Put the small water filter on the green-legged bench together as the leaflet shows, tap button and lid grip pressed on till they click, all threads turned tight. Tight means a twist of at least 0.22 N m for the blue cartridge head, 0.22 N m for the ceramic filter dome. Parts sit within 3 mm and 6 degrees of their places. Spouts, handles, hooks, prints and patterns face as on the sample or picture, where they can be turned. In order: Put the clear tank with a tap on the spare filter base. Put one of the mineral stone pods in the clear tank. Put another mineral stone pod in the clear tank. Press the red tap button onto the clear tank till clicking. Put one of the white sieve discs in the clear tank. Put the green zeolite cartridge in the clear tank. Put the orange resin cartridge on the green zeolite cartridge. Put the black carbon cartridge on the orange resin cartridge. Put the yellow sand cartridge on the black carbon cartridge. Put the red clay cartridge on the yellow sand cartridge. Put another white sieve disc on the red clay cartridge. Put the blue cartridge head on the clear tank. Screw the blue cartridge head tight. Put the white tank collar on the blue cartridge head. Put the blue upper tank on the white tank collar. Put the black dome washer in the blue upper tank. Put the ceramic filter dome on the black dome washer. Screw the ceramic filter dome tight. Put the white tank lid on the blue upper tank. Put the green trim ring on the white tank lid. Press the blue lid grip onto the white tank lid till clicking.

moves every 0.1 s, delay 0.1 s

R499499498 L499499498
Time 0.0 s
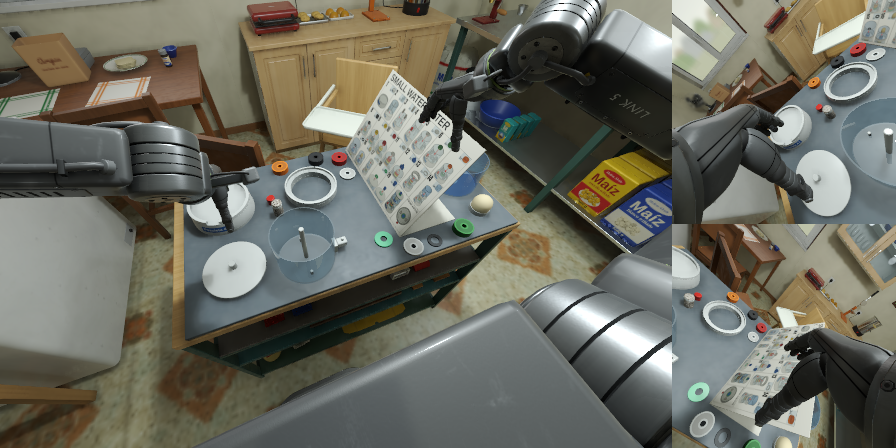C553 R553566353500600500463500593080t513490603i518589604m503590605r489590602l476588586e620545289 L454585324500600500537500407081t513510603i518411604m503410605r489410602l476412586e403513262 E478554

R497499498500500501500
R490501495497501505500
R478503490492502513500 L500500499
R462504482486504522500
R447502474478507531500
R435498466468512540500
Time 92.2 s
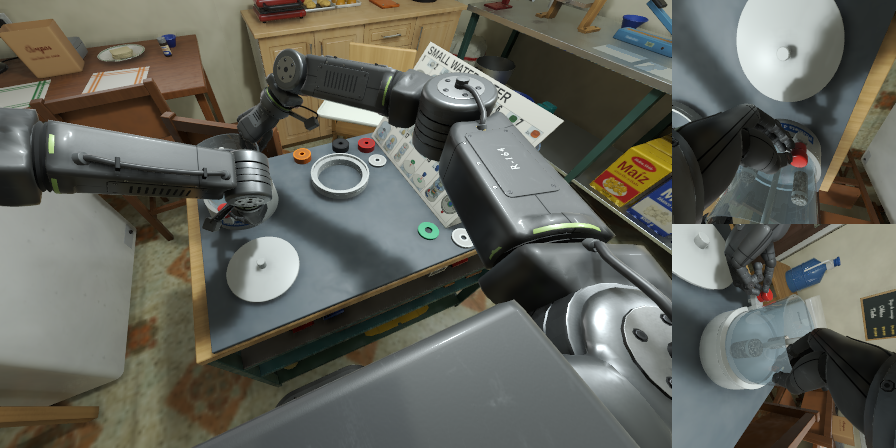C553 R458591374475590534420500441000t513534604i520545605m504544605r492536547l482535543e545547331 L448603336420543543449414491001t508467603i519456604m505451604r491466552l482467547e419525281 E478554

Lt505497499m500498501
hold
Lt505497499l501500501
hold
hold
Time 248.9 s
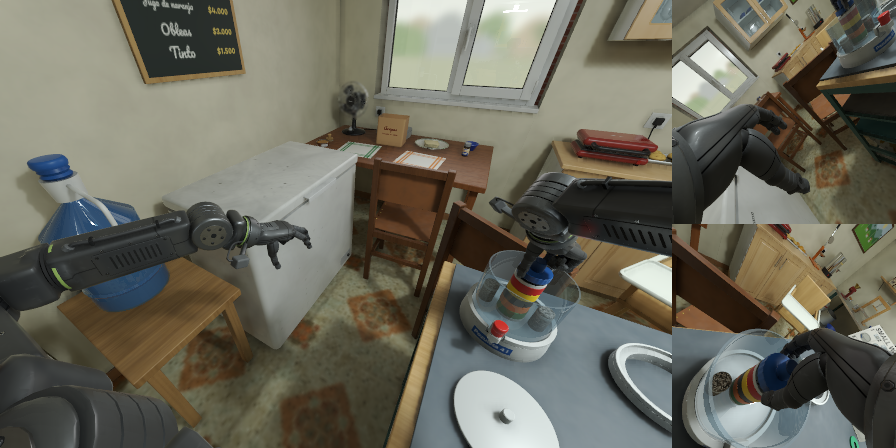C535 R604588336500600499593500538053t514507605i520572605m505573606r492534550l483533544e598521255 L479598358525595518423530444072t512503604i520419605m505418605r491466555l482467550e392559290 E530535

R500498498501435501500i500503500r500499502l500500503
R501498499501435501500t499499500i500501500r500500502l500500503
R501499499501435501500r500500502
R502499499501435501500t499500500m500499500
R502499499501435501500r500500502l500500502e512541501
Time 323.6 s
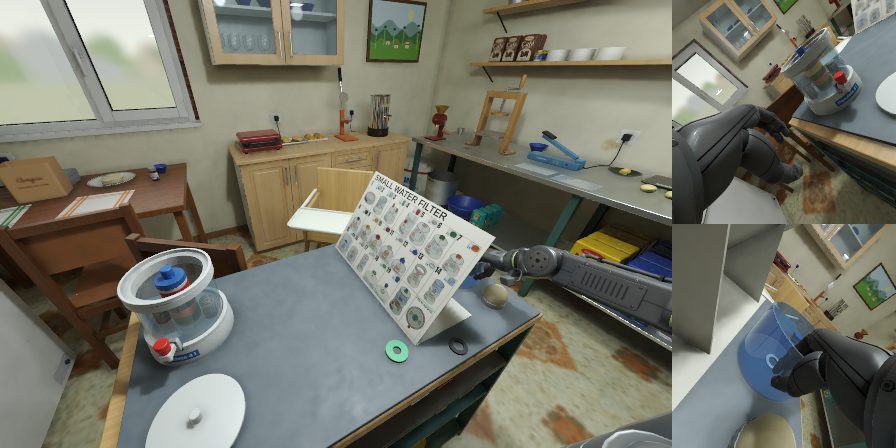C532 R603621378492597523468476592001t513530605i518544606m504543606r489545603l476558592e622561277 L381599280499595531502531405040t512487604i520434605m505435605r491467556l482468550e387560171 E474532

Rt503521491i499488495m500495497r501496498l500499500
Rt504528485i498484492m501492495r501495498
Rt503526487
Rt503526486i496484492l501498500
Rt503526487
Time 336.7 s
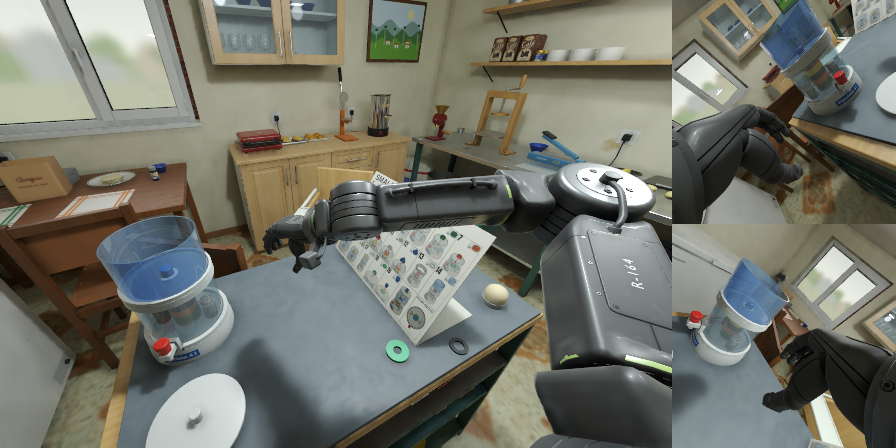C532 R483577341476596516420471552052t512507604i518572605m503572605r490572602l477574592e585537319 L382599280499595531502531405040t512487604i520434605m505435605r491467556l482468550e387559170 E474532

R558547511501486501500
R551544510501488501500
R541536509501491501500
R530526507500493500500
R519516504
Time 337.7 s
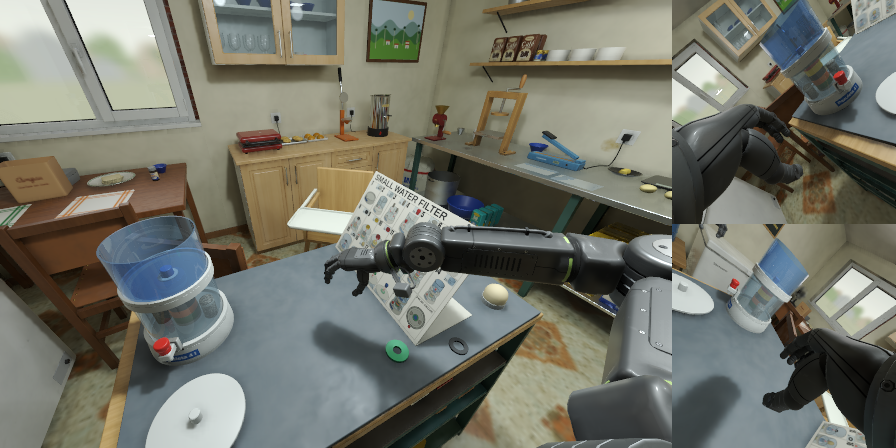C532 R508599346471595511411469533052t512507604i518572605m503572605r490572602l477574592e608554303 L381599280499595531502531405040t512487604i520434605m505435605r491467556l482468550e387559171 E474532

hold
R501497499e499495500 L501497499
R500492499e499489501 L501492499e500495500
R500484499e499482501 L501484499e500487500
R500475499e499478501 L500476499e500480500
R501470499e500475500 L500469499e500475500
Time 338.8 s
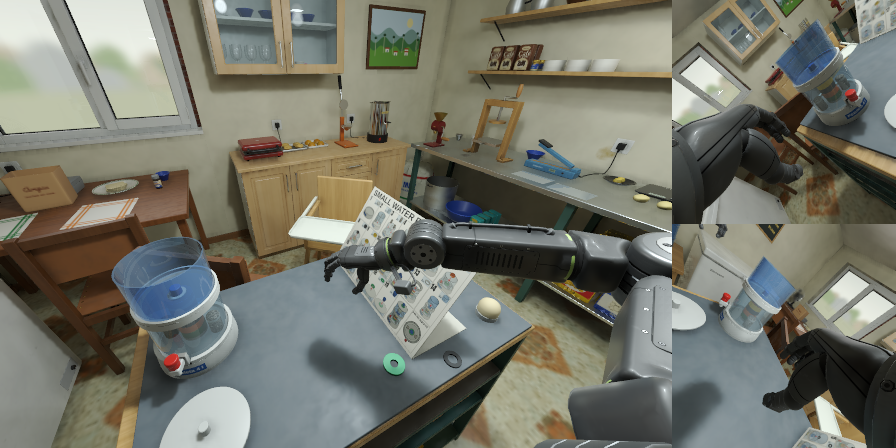C532 R508597346471595511411469533052t512507604i518572605m503572605r490572602l477574592e608554303 L382597280499595531502531405040t512487604i520434605m505435605r491467556l482468550e387561170 E474532

R501474499e499472501 L501474499e499471501
R500479499e498474502 L501480500e499473501
Re498483502 L501488500e499482501
R500494500
hold
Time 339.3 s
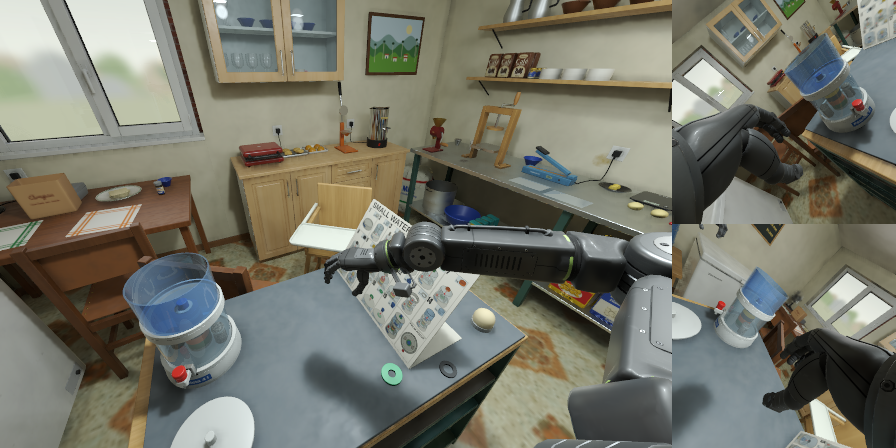C532 R508599346471595511411469533052t512507604i518572605m503572605r490572602l477574592e608553303 L382599280499595531502531405040t512487604i520434605m505435605r491467556l482468550e387560171 E474532

hold
R501499499
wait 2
B500507500
B500520501
B501535502
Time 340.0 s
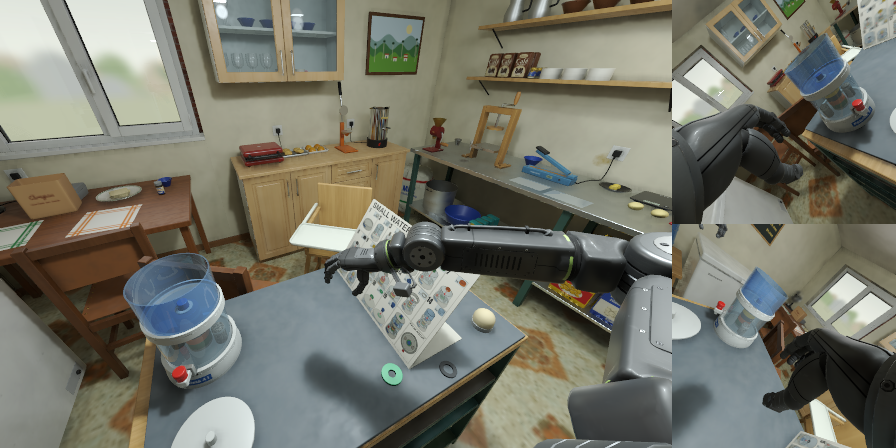C532 R508599346470595511411468533052t512507604i518572605m503572605r490572602l477574592e607553302 L381599280499595531502531405040t512487604i520434605m505435605r491467556l482468550e386560170 E474532

R494497495500500499500 B501544502
B501547502
B500543502
L504497500 B500533502
B500517501
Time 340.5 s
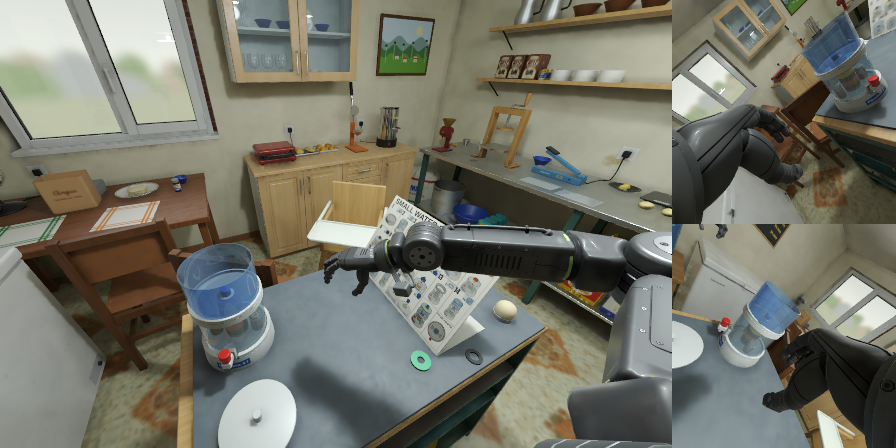C532 R509599346472595511411469533052t512507604i518572605m503572605r490572602l477574592e609553303 L382600280500595531502531405040t512487604i520434605m505435605r491467556l482468550e388560171 E474532

hold
hold
hold
hold
hold
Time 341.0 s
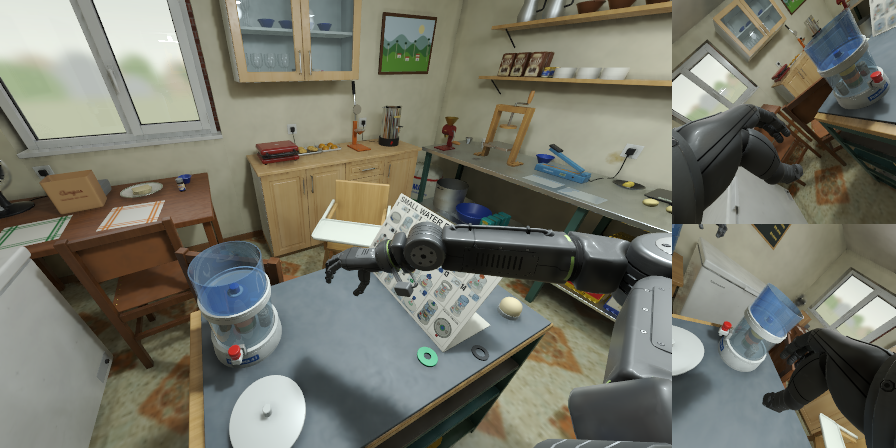C532 R508599346470595510411469534052t512507604i518572605m503572605r490572602l477574592e607553302 L381598280498595531502531405040t512487604i520434605m505435605r491467556l482468550e386560170 E474532

hold
hold
R502500500
hold
hold
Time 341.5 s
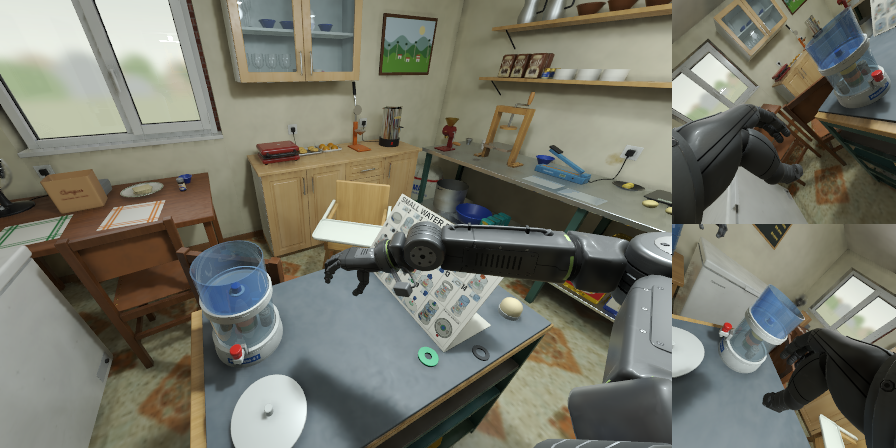C532 R508599346471595511411469533052t512507604i518572605m503572605r490572602l477574592e608553303 L381599280499595531502531405040t512487604i520434605m505435605r491467556l482468550e387560171 E474532

hold
R502500499500501500500
R510506498499506499500
R522513498499513498500
R537521496498522496500
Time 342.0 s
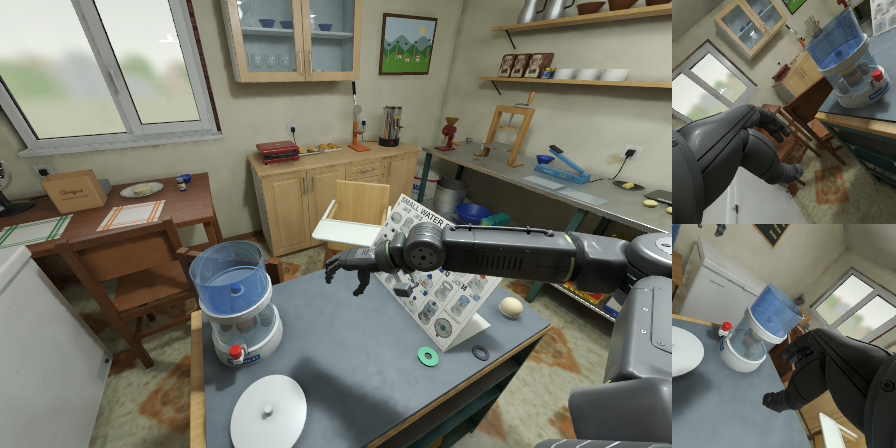C532 R509599346471595511412469535052t512507604i518572605m503572605r490572602l477574592e609553302 L382599280499595531502531405040t512487604i520434605m505435605r491467556l482468550e387560170 E474532

R549527494497529496500
R557531492497534495500
R563533491497536495500
R566533489497531495500e523517448
R568533487497525497500e520517442
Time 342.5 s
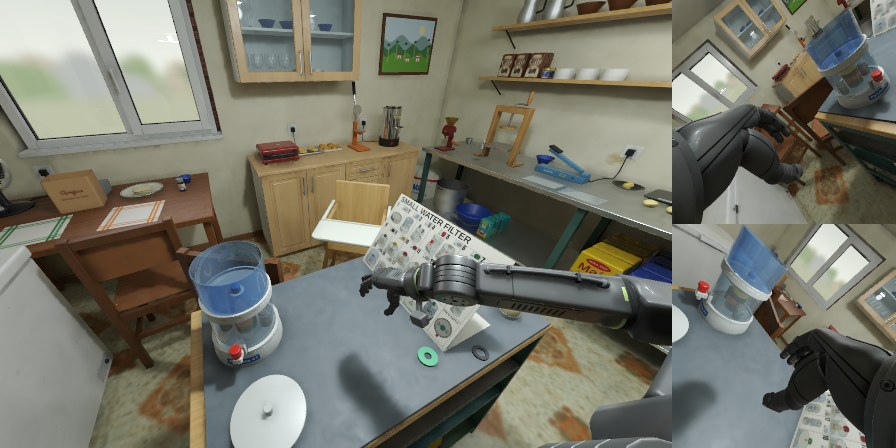C532 R530612344483597516433477570052t512507604i518572605m503572605r490572602l477574592e619560287 L381599280499595531502531405040t512487604i520434605m505435605r491467556l482468550e387560171 E474532

R568532484497519497500e517517437
R569531482497516498500
R569530481496515498500
R569529480496515498500
R569529481496516498500
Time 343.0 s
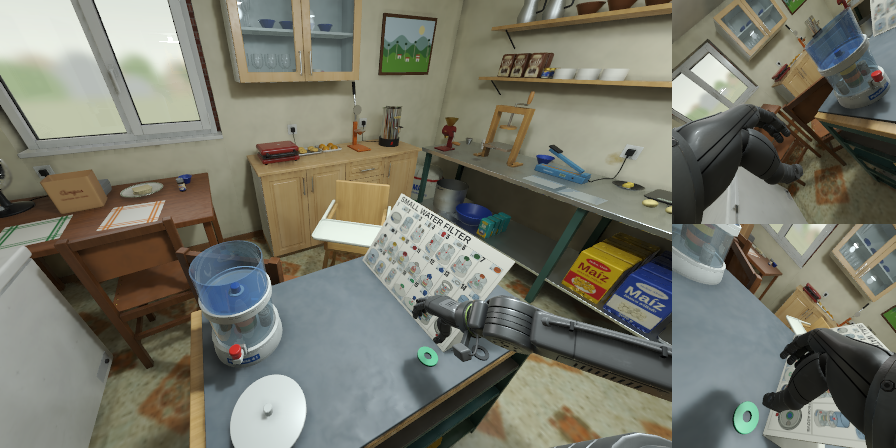C532 R560626338492598516457482589052t512507604i518572605m503572605r490572602l477574592e626566260 L381599280499595531502531405040t512487604i520434605m505435605r491467556l482468550e387560171 E474532

R569529484497517498500
R567530491496519498500e497506470
R562530497495523498500e496516479
R551528506494530499500
R539524514494537500500
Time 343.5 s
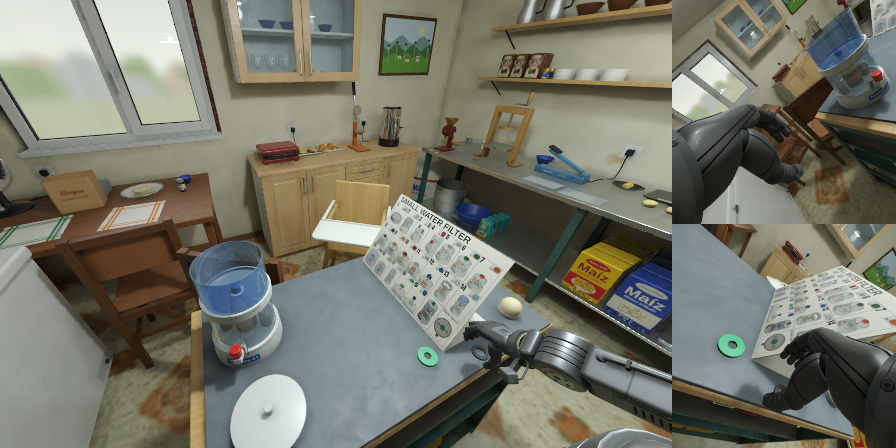C532 R590639332497599511483489598052t512507604i518572605m503572605r490572602l477574592e625567244 L381599280499595531502531405040t512487604i520434605m505435605r491467556l482468550e387560171 E474532

R526519522494541501500
R516515526494540501500
R508511526495533500500e492529535
R503507522496525500500
R500503514498515499500
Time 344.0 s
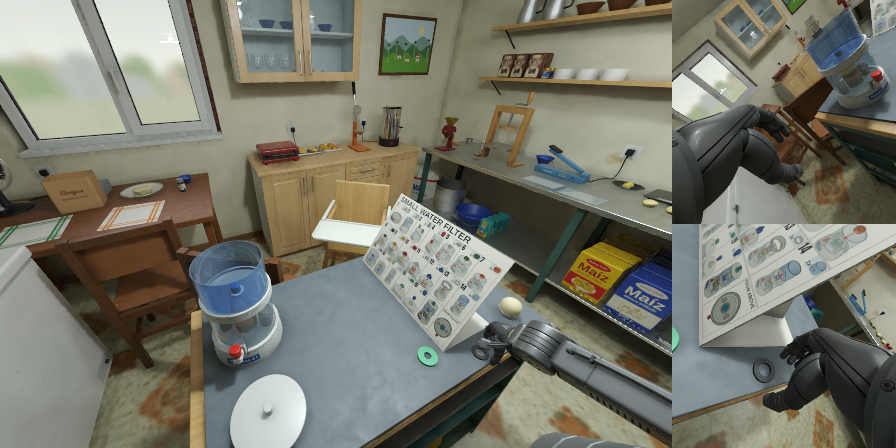C532 R602648340499600502537498593052t512507604i518572605m503572605r490572602l477574592e622582250 L381599280499595531502531405040t512487604i520434605m505435605r491467556l482468550e387560171 E474532

hold
R500499501
hold
hold
hold
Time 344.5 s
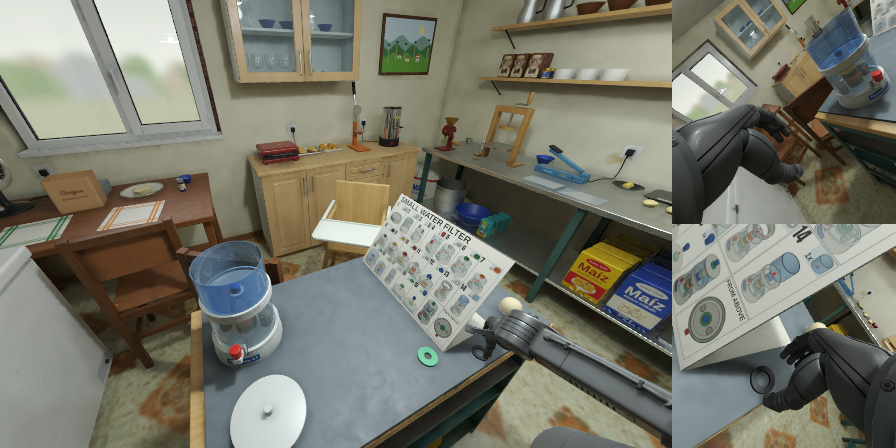C532 R602649343500600500549500587052t512507604i518572605m503572605r490572602l477574592e621585256 L381599280499595531502531405040t512487604i520434605m505435605r491467556l482468550e387560171 E474532

hold
Rt500499500i500501500m500499500
Rt500496501i499505501m500491498r500495499l500499500
Rt500490500i497511500m501473483r500478491l502484500
Rt501486499i496514498m502468467r501464471l505465489
Rt500487499i496512498m502477463r502469459l505461469
Rt500491499m501491475r501485465l503477461
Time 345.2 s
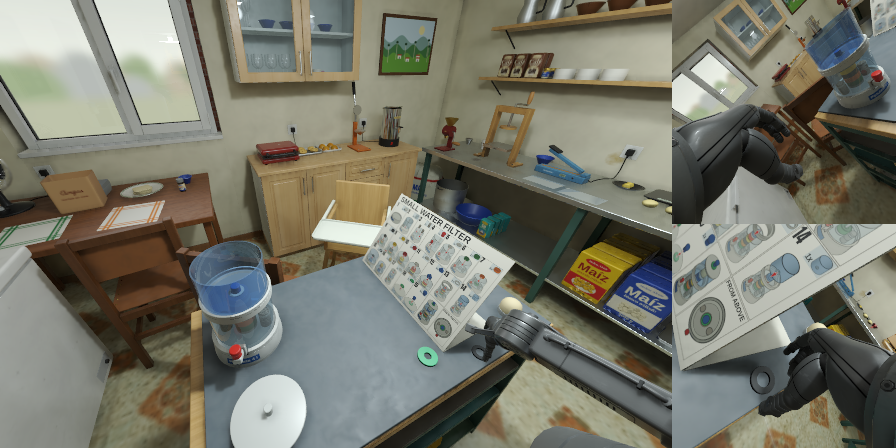C532 R602649343500600500549500587054t513496604i514584605m504541581r490541583l481547587e621585256 L381599280499595531502531405040t512487604i520434605m505435605r491467556l482468550e387560171 E474532

Rl501494471
Rm500500496l500501487
Rr501500498
Rt500505501i500490499l500500498
Rt500509500i500484492r500500499e502496502
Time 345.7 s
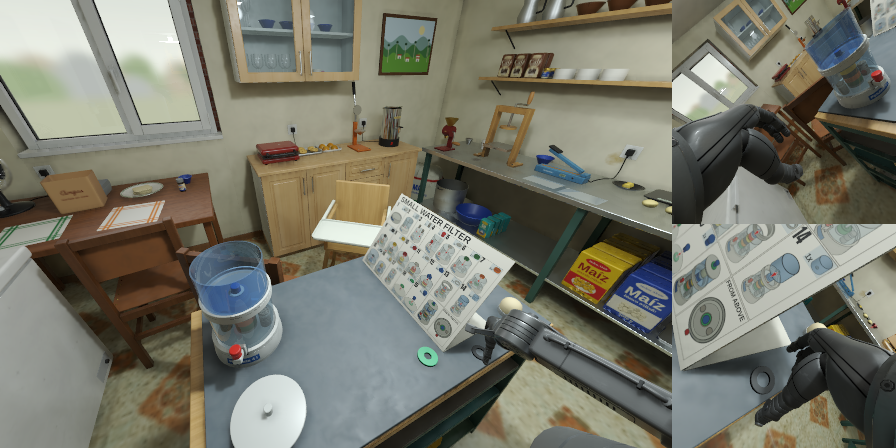C532 R602649343500600500549500587060t513490603i513589604m505537563r492534556l482533551e621585256 L381599280499595531502531405040t512487604i520434605m505435605r491467556l482468550e387560171 E474532

Rt500512496i500485490
Rt500513489i500496494
Rt500504494i500499496
Rt500504493
Rt500502500i500496498
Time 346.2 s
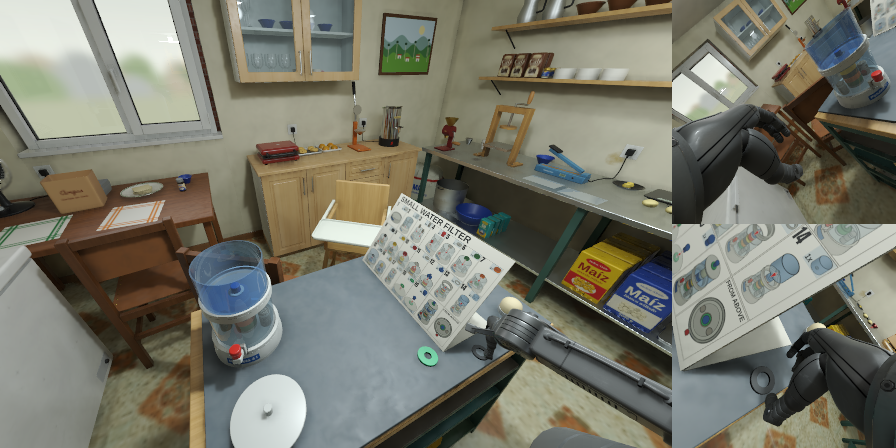C532 R602649343500600500549500587037t513505596i513572595m505537563r491533555l482533550e621584256 L381599280499595531502531405040t512487604i520434605m505435605r491467556l482468550e387560171 E474532

Rt500510499i501490498m500500498r500501498l501500498
Rt500501500i500498500m500499500r500501500l501500500
Rt500499497i500503500r500500501
Rm500500501l500500501
hold
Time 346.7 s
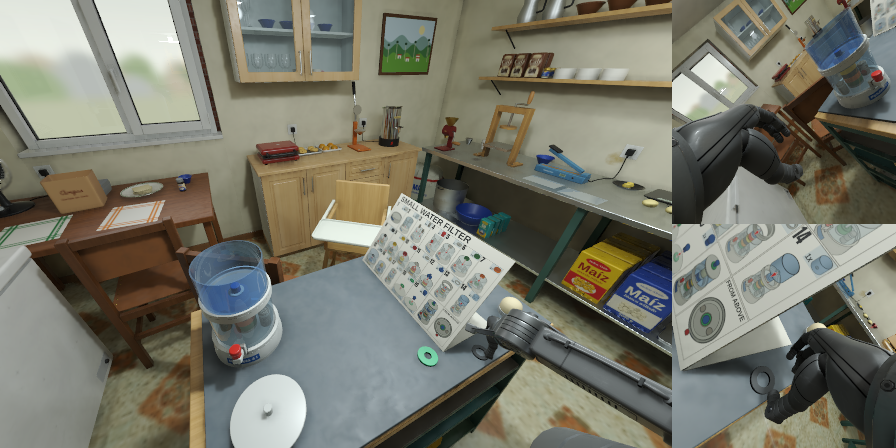C532 R602649343500600500549500587032t513508594i513569594m505536562r492534555l482533550e621584256 L381599280499595531502531405040t512487604i520434605m505435605r491467556l482468550e387560171 E474532

hold
hold
R502502500e507474515
R501511500e510454532
R500519501e507449545
R499526501e499457551
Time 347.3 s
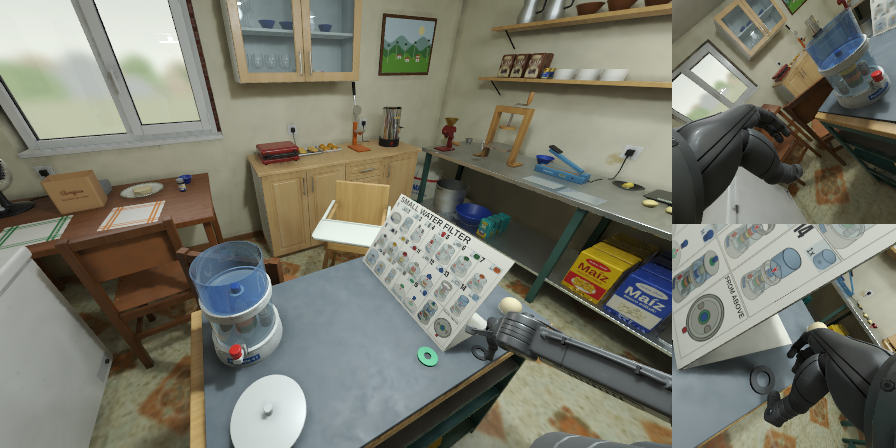C532 R603651344501600500549499587034t513507593i513571593m505537563r491534556l482533550e623577261 L381599280499595531502531405040t512487604i520434605m505435605r491467556l482468550e387560171 E474532

R498526501500500501500e494469546
R499523500e491480539
R499516500
hold
hold
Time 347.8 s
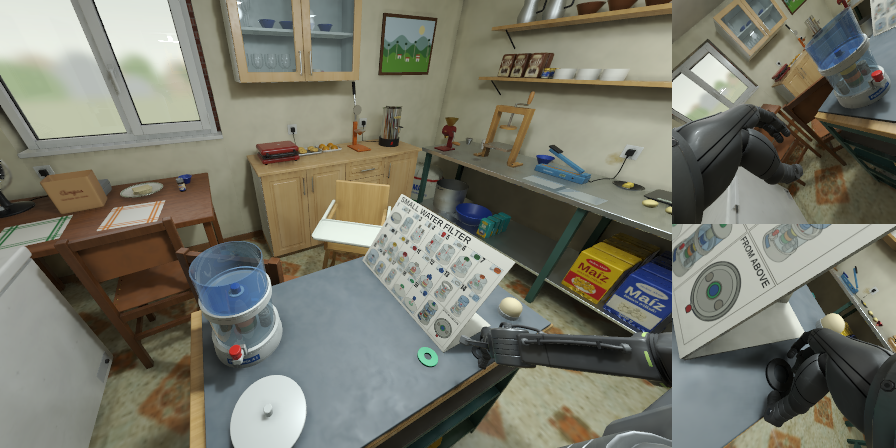C532 R602661344500600500549500587034t513507593i513571593m505537563r491534556l482533550e622564279 L381599280499595531502531405040t512487604i520434605m505435605r491467556l482468550e387560171 E474532

Rt502499500
hold
hold
R501501499499500500500t499506498i500495498
R501502498t499506498
hold
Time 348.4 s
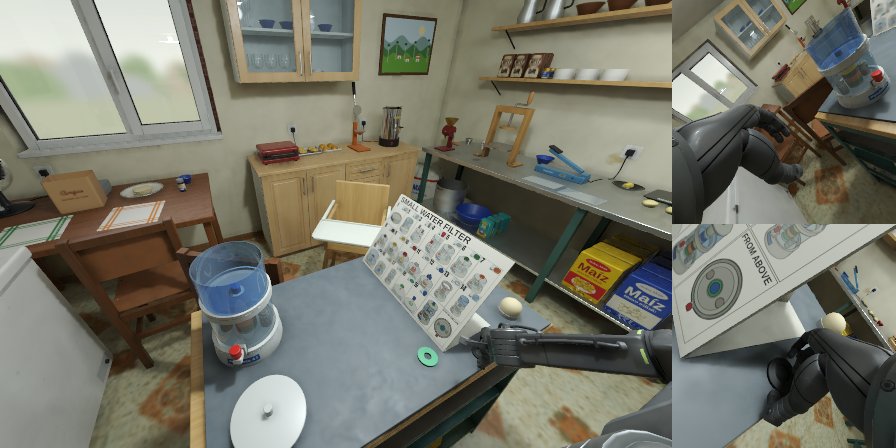C532 R602662344500600500549500587031t514510592i513569592m505537563r491534556l482533550e621563280 L381599280499595531502531405040t512487604i520434605m505435605r491467556l482468550e387560171 E474532

R500501499t500505500i500495500
Rt501505500i501495500
hold
Rt500499500i500499500
Rt499501499i500496499m500500499r500500499l500500499
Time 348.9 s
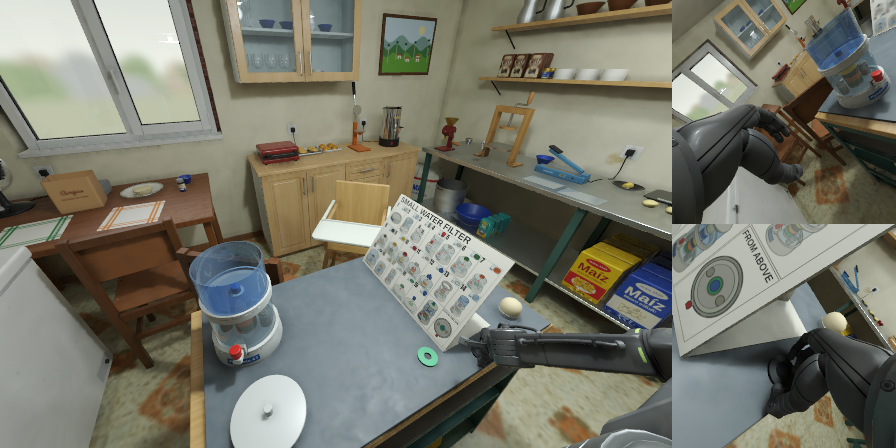C532 R602662344500600500549500587023t514515591i513566591m505537563r491534556l482533550e621563281 L381599280499595531502531405040t512487604i520434605m505435605r491467556l482468550e387560171 E474532

Rt500504499i501493499m500500497r500500497l500500498
Rt500506499i501492499l501500498
Rm500500497l501500498
Rt500504500i500496500m500500497r500500498l501500498
Rr500500498l500500498
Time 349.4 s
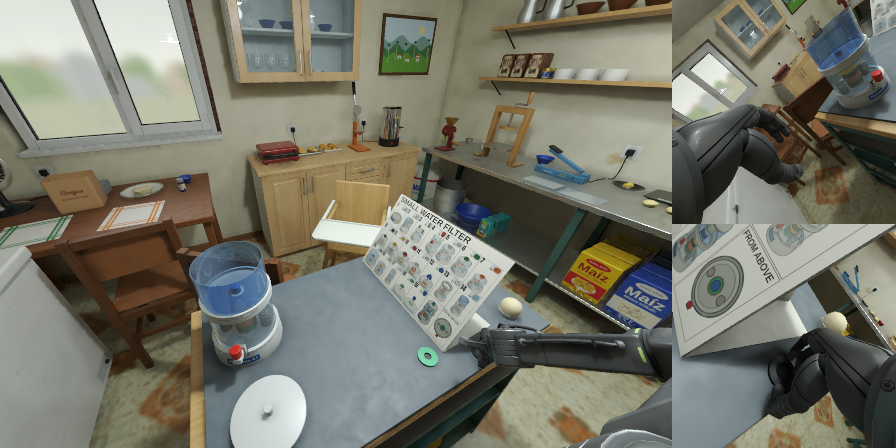C532 R602662344500600499549500587022t513515590i513564591m505537559r492534553l483533548e621563281 L381599280499595531502531405040t512487604i520434605m505435605r491467556l482468550e387560171 E474532

Rt501503499m500500498
hold
hold
hold
R501498499e501497500
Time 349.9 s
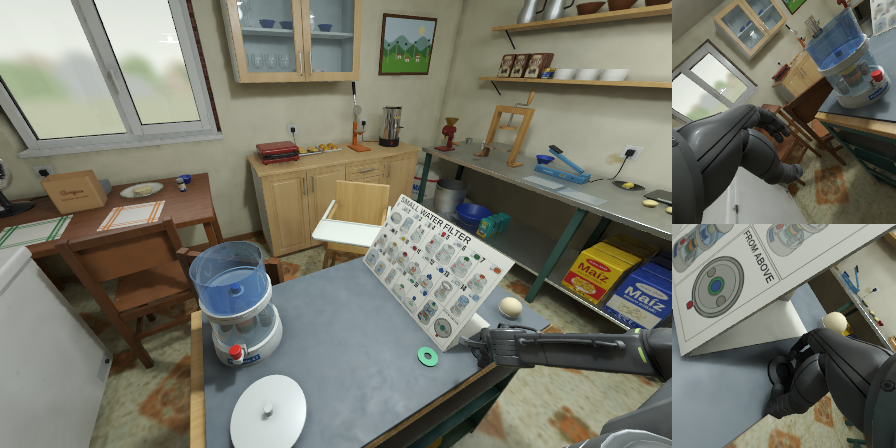C532 R602662344500600500549500587023t513515590i513564591m505537557r492533551l482533546e621563281 L381599280499595531502531405040t512487604i520434605m505435605r491467556l482468550e387560171 E474532

R501496499e501496499
R501492499t500504500r500501499l500501500e502496497
R500490499
R500487499t500505499i501495498l500501499
R500486499500499500500t501506499i501494498m500500499r500501499
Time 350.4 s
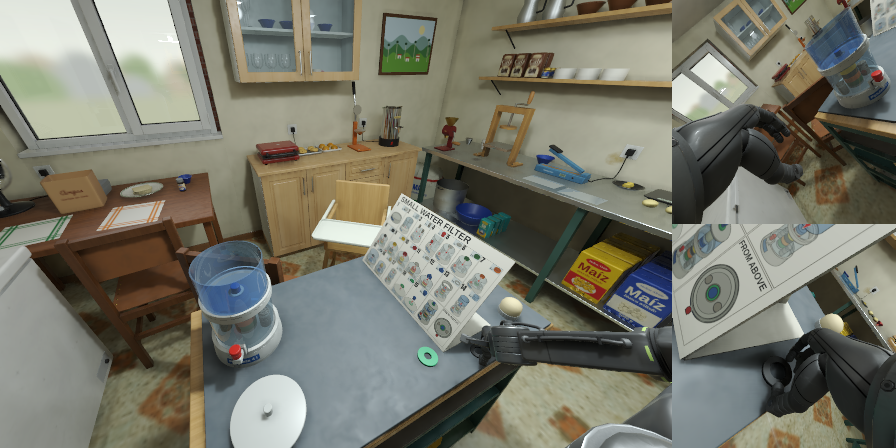C532 R602659344500600499549501587020t513517590i514563591m505537557r492534550l482534546e621562280 L381599280499595531502531405040t512487604i520434605m505435605r491467556l482468550e387560171 E474532

R500489499m500500498r500501498l500501498
Rt500504500i500496500m500500498
Rt500498501i500500502m500500507r500499506l501499505
Rt500500501i500497502
Rt500502501i500497502
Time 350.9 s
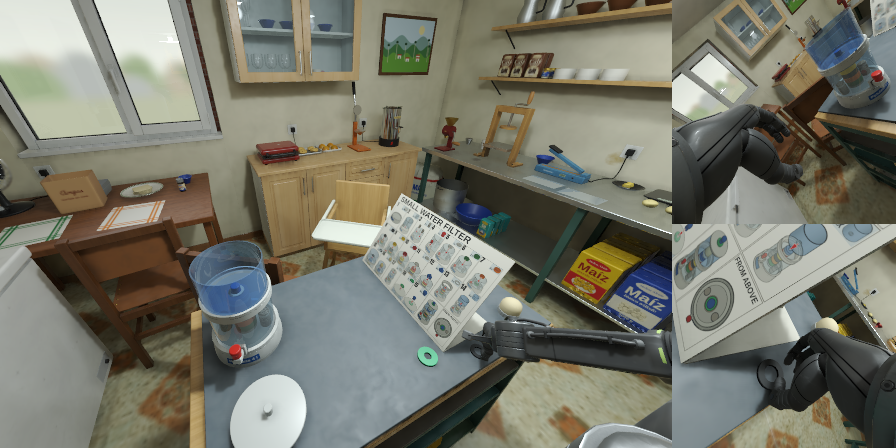C532 R602656344500600499548501588012t514522590i514556591m505536559r492534552l482533547e622561277 L381599280499595531502531405040t512487604i520434605m505435605r491467556l482468550e387560171 E474532

Ri500495500
Rt501504500i501495500
Rt501504500i501495500
Rt500503500i500495500
Rt500502500i500495500
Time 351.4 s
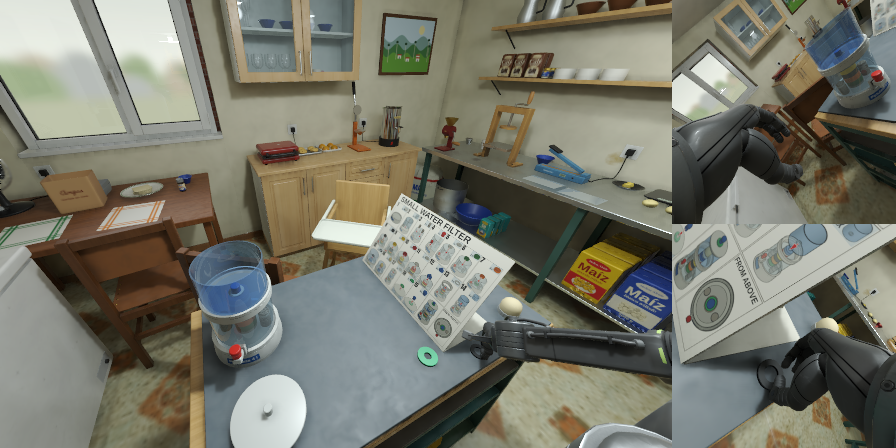C532 R602656344500600499548501588004t515526591i515550592m505537562r492534555l482533550e622561277 L381599280499595531502531405040t512487604i520434605m505435605r491467556l482468550e387560171 E474532

Rt500502500i501495500
Rt500503499i501495499
Rt500502500i500498500
Rt500495500i499510500
R500500499501500500500t499489501i498517500
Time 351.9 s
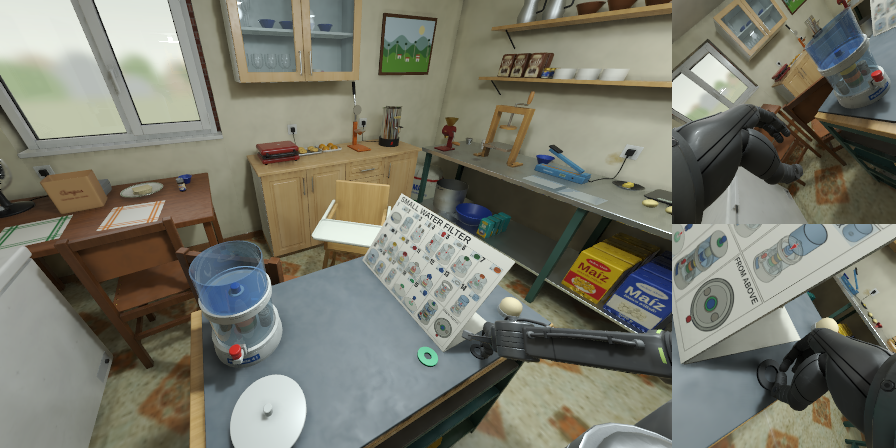C532 R602656344500600499548501588000t515530591i516544592m505537562r492534555l482533550e622561277 L381599280499595531502531405040t512487604i520434605m505435605r491467556l482468550e387560171 E474532

Rt499484501i498520499
R500501500t498483502i498519502e499497505
Rt498487501i498512502e498497506
R499501500t499493501
hold
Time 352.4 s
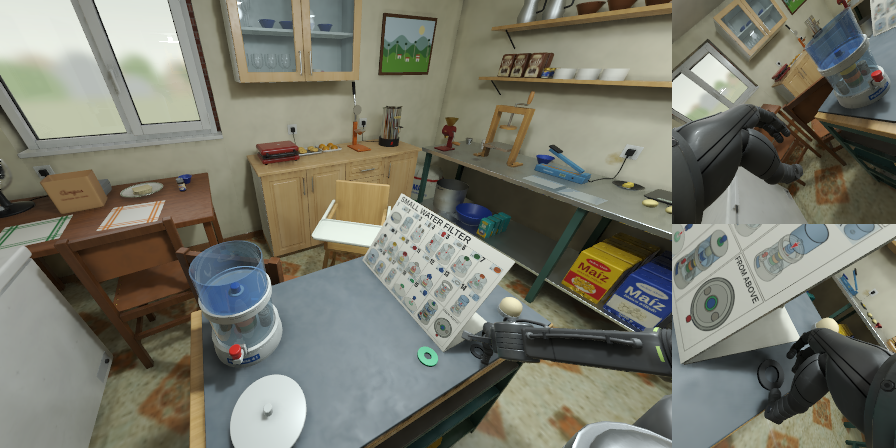C532 R602656344500600500548500588032t513509593i513570594m505537563r492534555l482533550e622561278 L381599280499595531502531405040t512487604i520434605m505435605r491467556l482468550e387560171 E474532

Rt500499500e499497505
R500500500
R500501499
R500501500
R500501500
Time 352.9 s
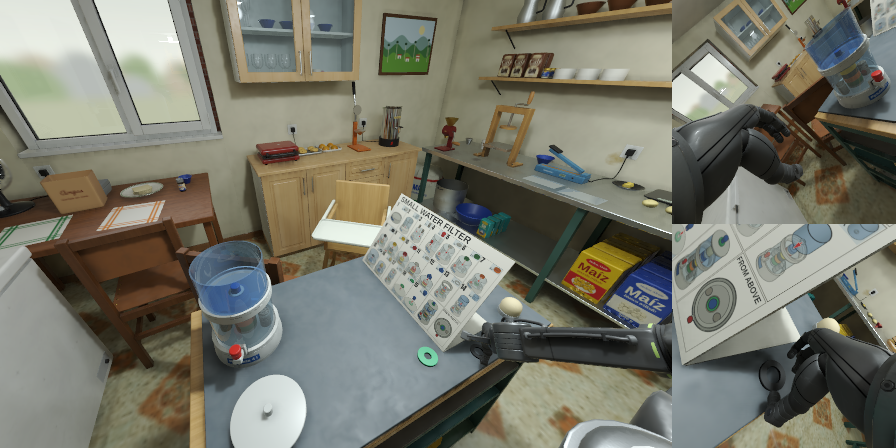C532 R602657344500600500548500587034t513507593i512571594m505537563r492534555l482533550e622560280 L381599280499595531502531405040t512487604i520434605m505435605r491467556l482468550e387560171 E474532

hold
R499500500
R499500500
R499501500
R500504499
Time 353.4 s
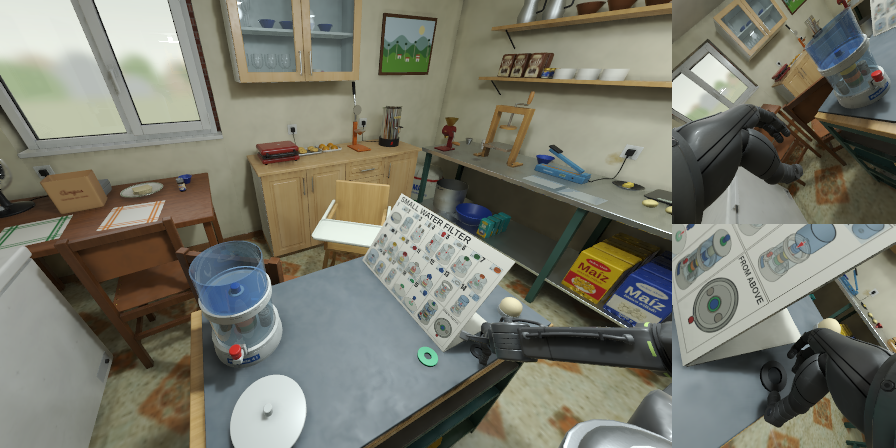C532 R601657345500600500548500588034t513507593i512571594m505537563r492534555l482533550e621560280 L381599280499595531502531405040t512487604i520434605m505435605r491467556l482468550e387560171 E474532

R500507499e497500510
R500508499e496499510
hold
hold
R501500499
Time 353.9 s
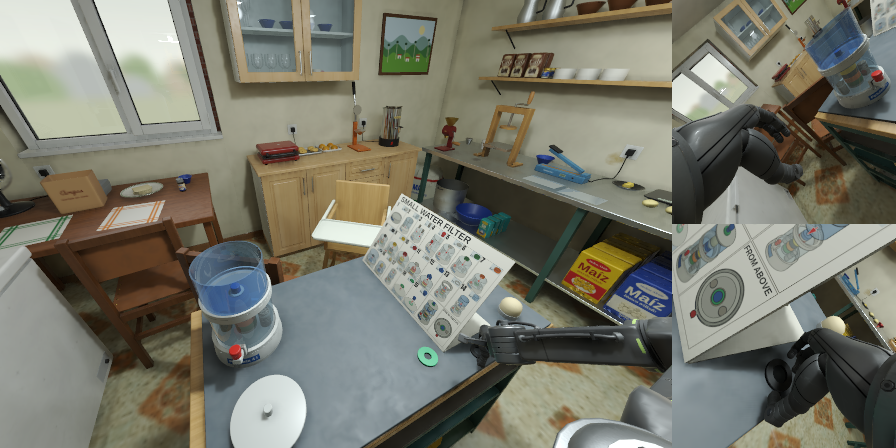C532 R601660344500600500548500588034t513507593i512571594m505537563r492534555l482533550e620560283 L381599280499595531502531405040t512487604i520434605m505435605r491467556l482468550e387560171 E474532

hold
hold
hold
hold
R499500499
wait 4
R501501499
R501502499
R501504499500501500500
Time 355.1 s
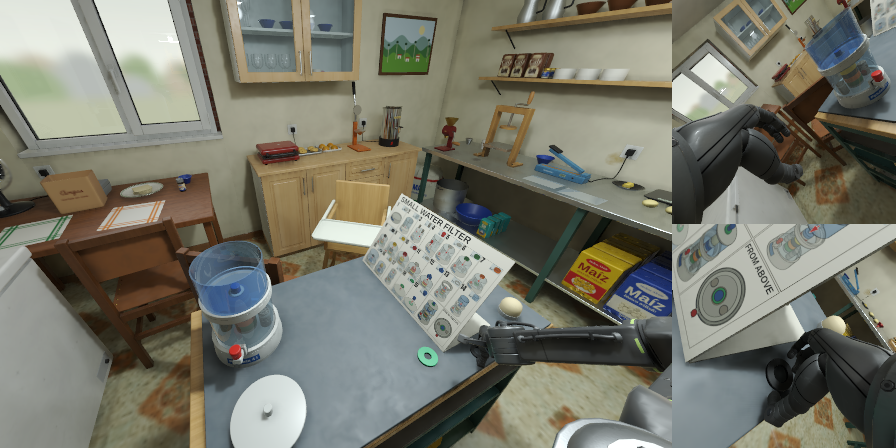C532 R601660345500600500548500588034t513507593i512571594m505537563r492534555l482533550e620560284 L381599280499595531502531405040t512487604i520434605m505435605r491467556l482468550e387560171 E474532

R500505499
R500505499
R500499499t501500500
hold
hold
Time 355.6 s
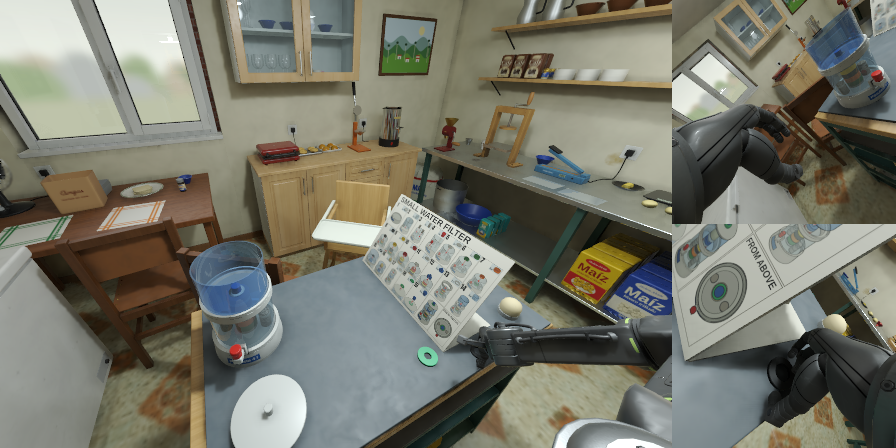C532 R602661345500600500549500587034t512507592i512572593m505537563r492534555l482533550e620560285 L381599280499595531502531405040t512487604i520434605m505435605r491467556l482468550e387560171 E474532

hold
Rt499500500
Ri501501500
Rt500503498i501497498
R501501499500499500500t501506498i501495498
hold
R501501499i500497499
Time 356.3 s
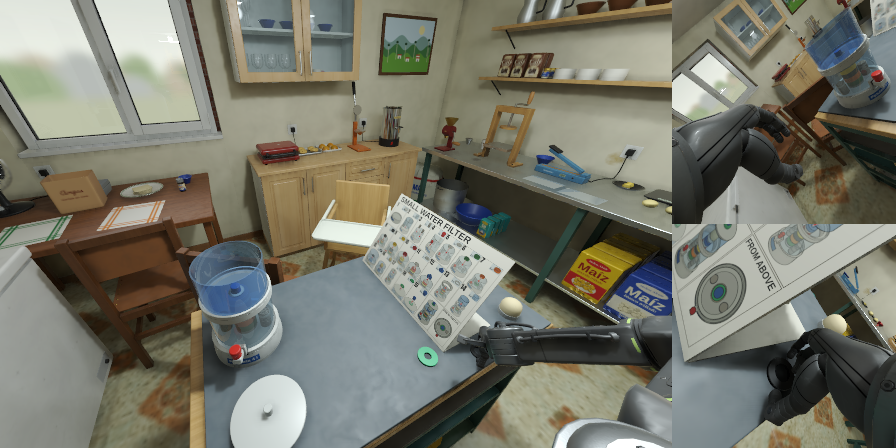C532 R601661345500600500549500587030t513510591i513569592m505537563r492534555l482533550e620560284 L381599280499595531502531405040t512487604i520434605m505435605r491467556l482468550e387560171 E474532

Rt500505500i500495500
Ri500495500
R500500499i500495500
Rt500499499i500499499
Rt500502499i501496498m500500498r500500499l500500499
Rm500500497r500500497l500500498
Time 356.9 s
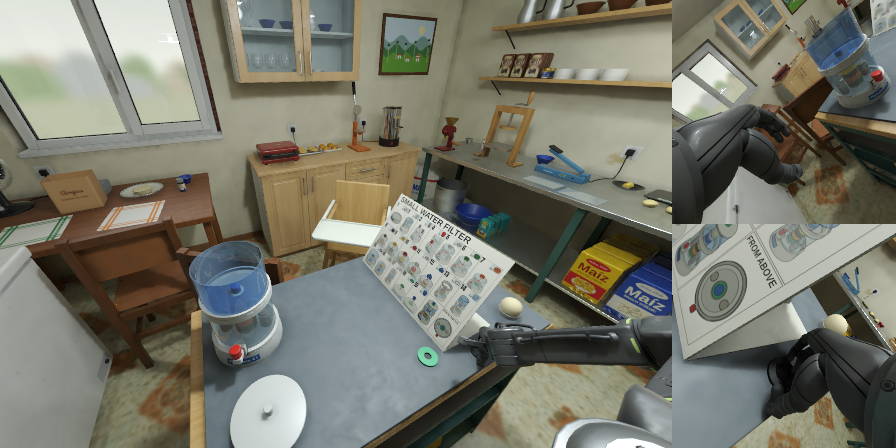C532 R602661345500600500548500588022t513515591i513563592m505537563r492534555l482533550e620560285 L381599280499595531502531405040t512487604i520434605m505435605r491467556l482468550e387560171 E474532

hold
Rt500504500i500496500m500500497l500500498
Rt500505499i500495499r500500498l500500498
Ri501494499m500500497r500500498
R501500499t501506499r500500498l500500498
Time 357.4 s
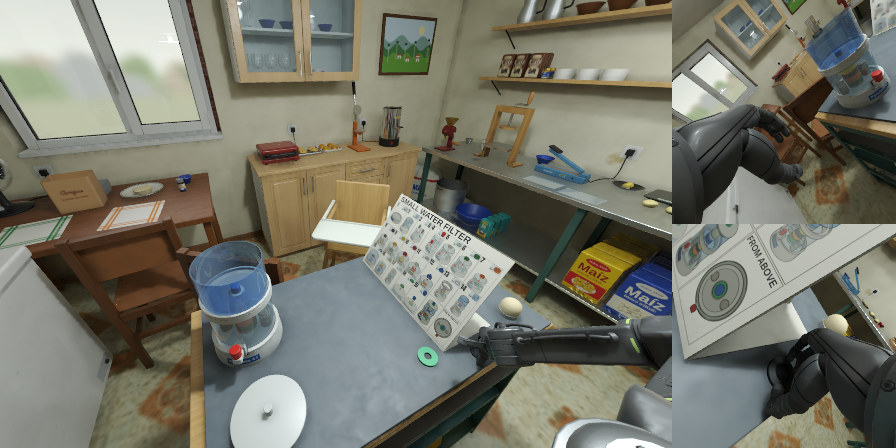C532 R601661345500600500548500588022t513515591i514563591m505537558r492534552l482533547e620560285 L381599280499595531502531405040t512487604i520434605m505435605r491467556l482468550e387560171 E474532

Rt501507498i501492498m500500497r500500498
hold
Rt500508498i501491498m500500498r500501498l500501498
hold
Rm500501498r500501498
hold
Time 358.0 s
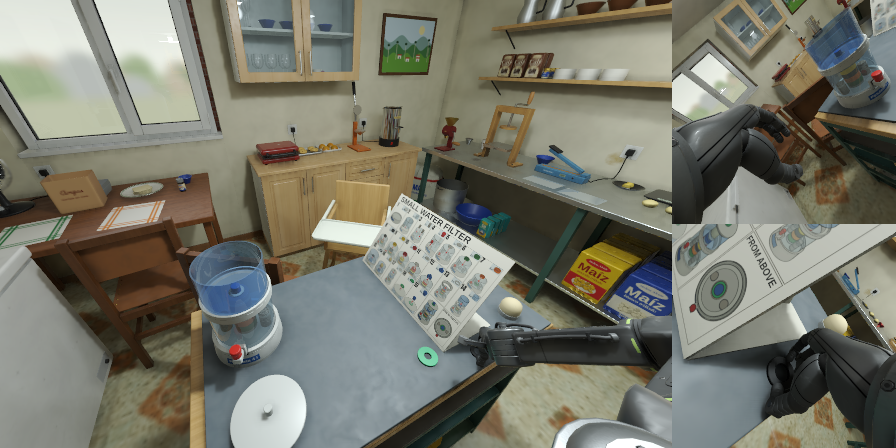C532 R602661344500600500548500588022t514515590i514563592m505537554r492535549l482534544e620560285 L381599280499595531502531405040t512487604i520434605m505435605r491467556l482468550e387560171 E474532

hold
R501498499
R501496499
R500492499r499501499l500501499
R500490499
R500487499
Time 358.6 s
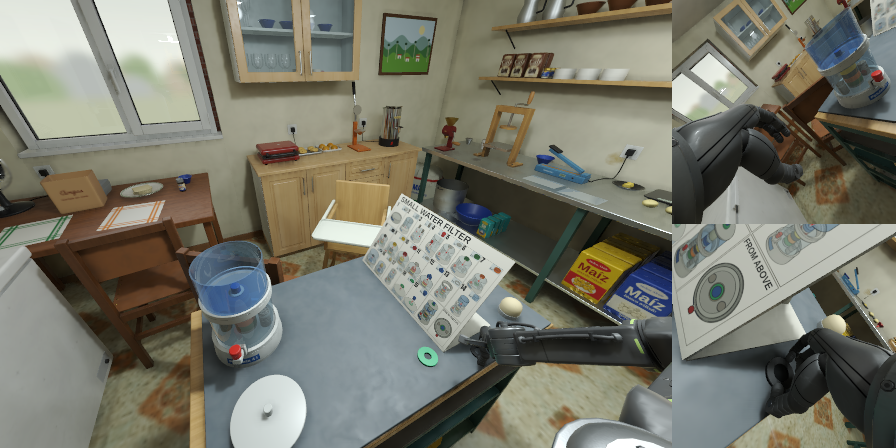C532 R602660344500600500548500588022t514516591i514562592m505538553r492535547l482534543e620560283 L381599280499595531502531405040t512487604i520434605m505435605r491467556l482468550e387560171 E474532

R500486500
R500489499
hold
hold
hold
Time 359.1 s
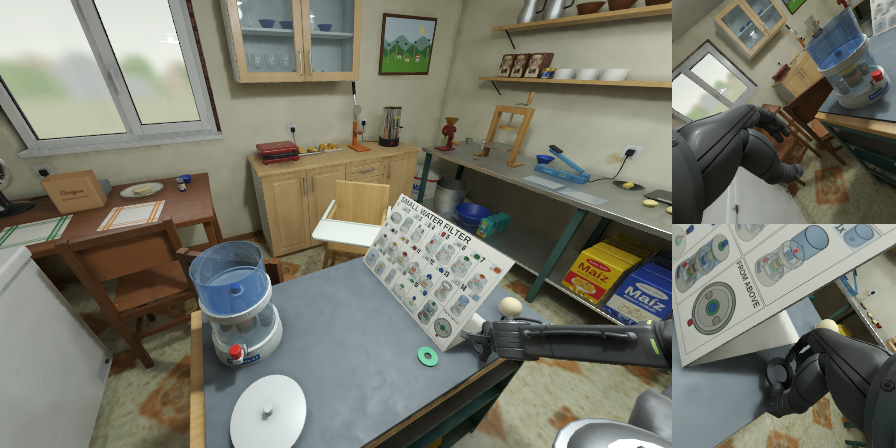C532 R602656344500600500548500588022t514516591i514562592m505538553r491536547l481535543e621559280 L381599280499595531502531405040t512487604i520434605m505435605r491467556l482468550e387560171 E474532

R490500494500501502500
R478500487499502504500
R461500477497504506500
R449501469495505508500
R438501463494506510500
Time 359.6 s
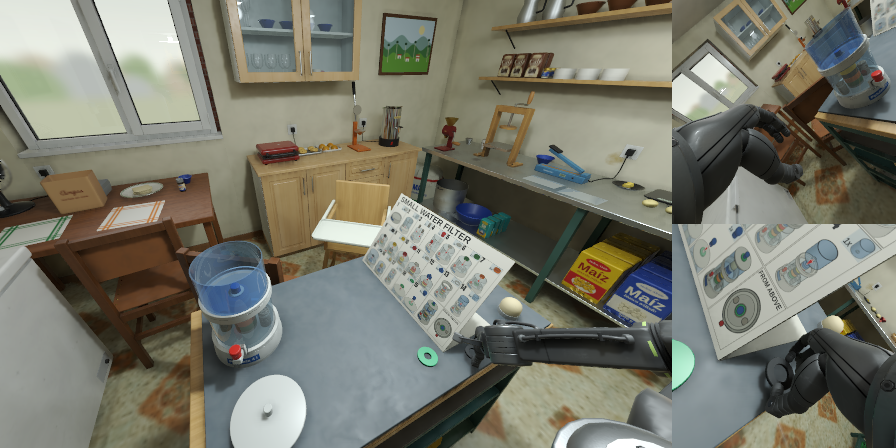C532 R592656339495600498551504586022t514516591i514562592m505538553r491536547l481535543e621559281 L381599280499595531502531405040t512487604i520434605m505435605r491467556l482468550e387560171 E474532

R433501460494506511500
R429499460493506512500
R428497462493507512500
R426492468492507513500
R425486474492507513500
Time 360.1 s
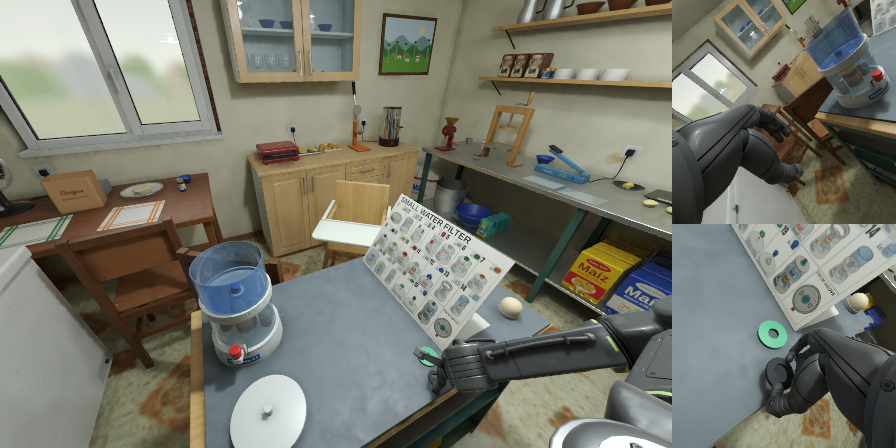C532 R559655322476597490558523579022t514516591i514562592m505538553r491536547l481535543e615563293 L381599280499595531502531405040t512487604i520434605m505435605r491467556l482468550e387560171 E474532

R424478484495503510500
R425471494498499505500e456510548
R431465504501495500500e449501550
R437462511502493497500e440481552
R443457519504492496500e435460548
